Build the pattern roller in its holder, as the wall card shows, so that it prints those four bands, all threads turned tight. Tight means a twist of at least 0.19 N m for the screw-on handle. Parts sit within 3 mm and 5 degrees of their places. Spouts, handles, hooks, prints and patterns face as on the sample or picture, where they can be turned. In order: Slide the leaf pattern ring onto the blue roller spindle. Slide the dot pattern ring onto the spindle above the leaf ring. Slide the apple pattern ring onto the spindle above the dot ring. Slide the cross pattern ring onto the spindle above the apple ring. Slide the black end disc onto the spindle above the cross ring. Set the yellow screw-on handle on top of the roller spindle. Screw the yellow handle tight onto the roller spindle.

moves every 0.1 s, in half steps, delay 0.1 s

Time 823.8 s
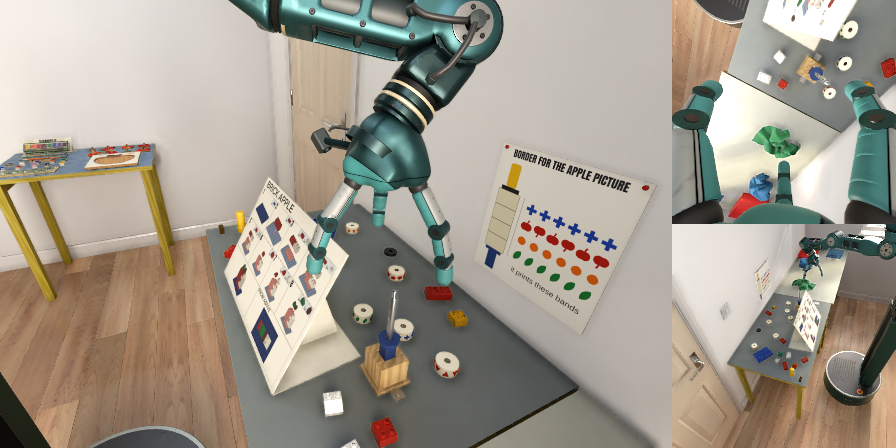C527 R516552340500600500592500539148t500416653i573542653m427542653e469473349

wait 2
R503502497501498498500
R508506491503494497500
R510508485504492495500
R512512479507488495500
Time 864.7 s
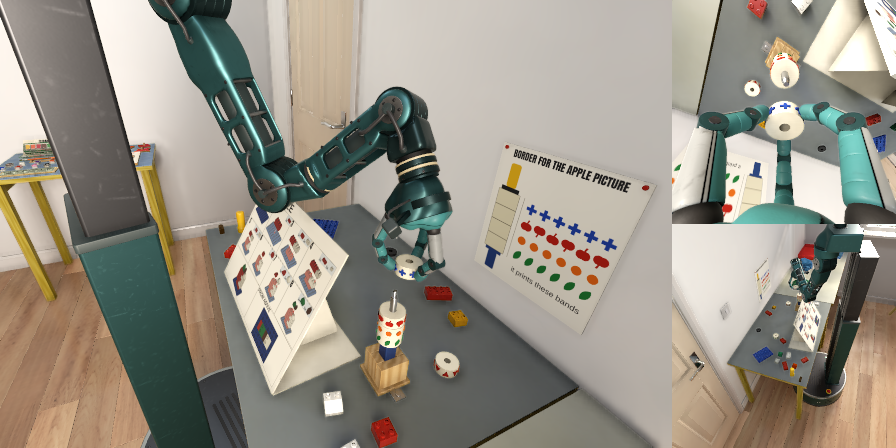C527 R533576367502599511454491588041t500472652i525515652m475514652e475554399

R478510474507470495500
R489508488504484498500
hold
hold
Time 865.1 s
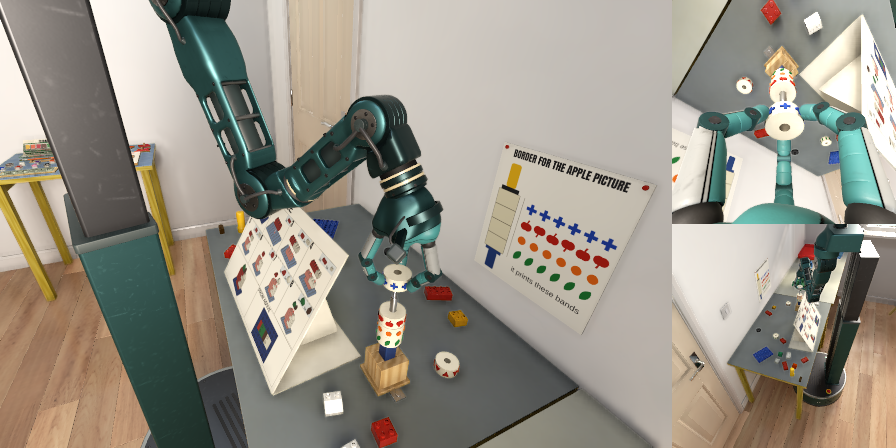C527 R528577361502599516434489574041t500472652i525515652m475514652e470555396

hold
hold
R500514500
R500528500500498500500
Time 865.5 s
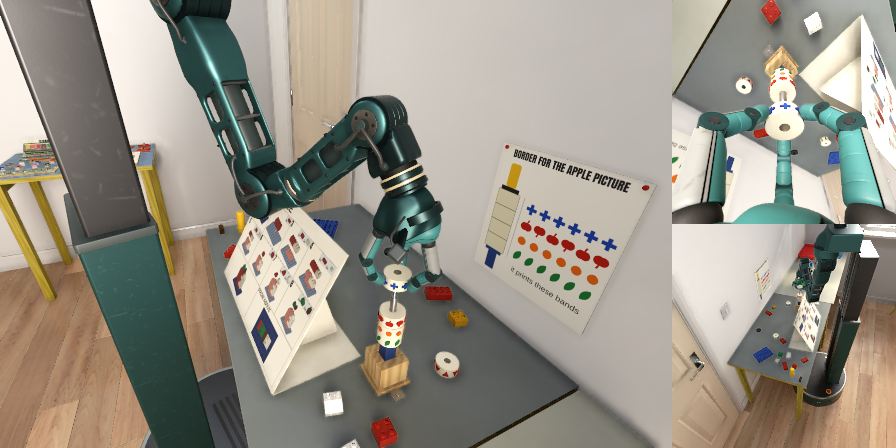C527 R528578361502599515434489574041t500472652i525515652m475514652e470556396

R500534500
R500534500
R500538500
R500540500
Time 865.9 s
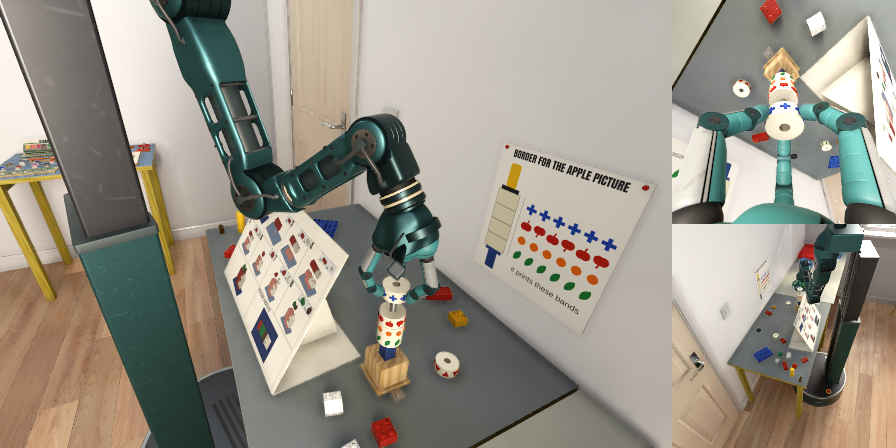C527 R528584361501599516433489574041t500472652i525515652m475514652e468557397

R499534502
R500524500
R500514500
hold
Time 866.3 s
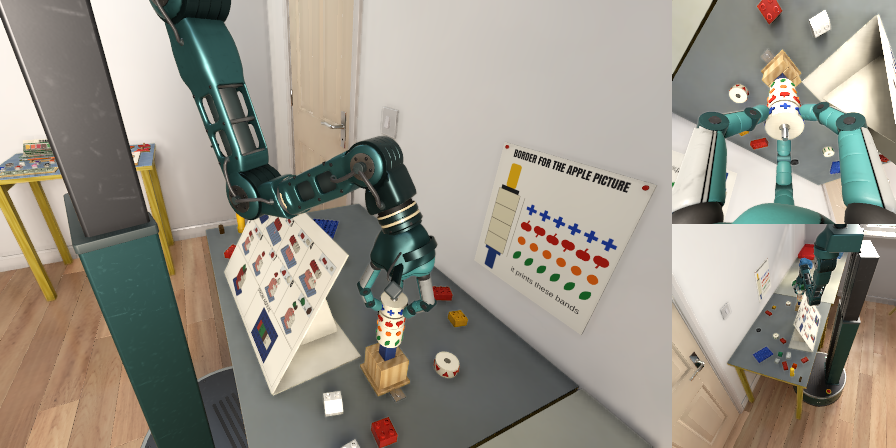C527 R528592361501599516433489574041t500472652i525515652m475514652e465558399

hold
Rt500514495i482489492m518489492
Rt500505499i489493496m510494497
Rt500484506i509505504m489506505
Rt500464506i532518505m471516505
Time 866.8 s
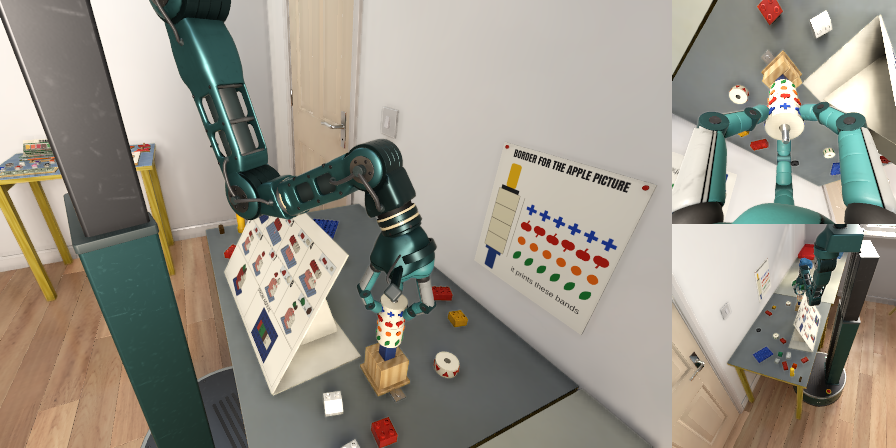C527 R528592361501599515433489574041t500471652i525515652m475515652e465558399

Rt500449500i537521503m458524501
Rt500462496i538522497
Rt500478495i524514495m476514495
hold
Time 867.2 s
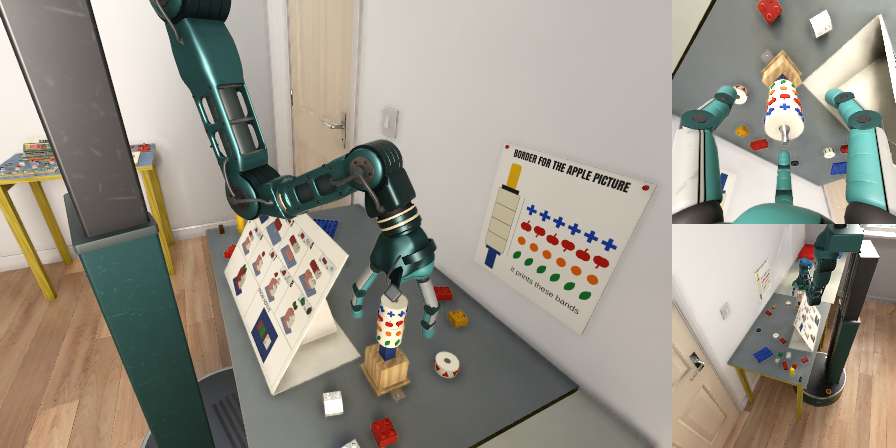C527 R528592361501599516433489574127t500424655i560534657m439535656e465558399

Rt500497499i505503498
R500496500t500504500i500500499m500500499
R500476500t500517499i494496499m506496499
R500452500t500515500i490494500m510494500
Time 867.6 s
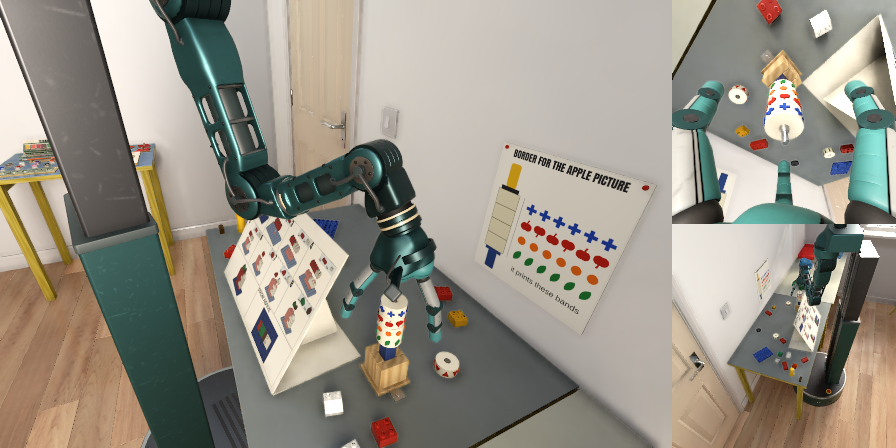C527 R528591361501599516433489574147t500420653i572541653m429541653e465558399

R503424505t500509499i491495500m510494500
R510408516499498502500t500503500i491495500m510494500
R528430544496496505500i491495500m510494500
R547464575493496505500t500503500i491495500m510494500
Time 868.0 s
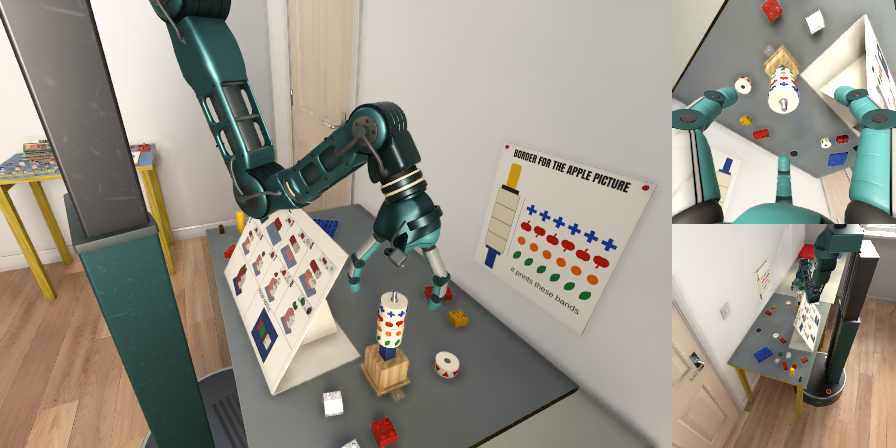C527 R529577363501599515433490573122t500433653i561535653m440535653e471555396

R555494594492496506500t500505500i491495500m510494500
R556512598494494508500t500507500i491495500m510494500
R552524597495494506500t500507500i491495500m510494500
R549530595496494505500t500508499i490494499m510494499
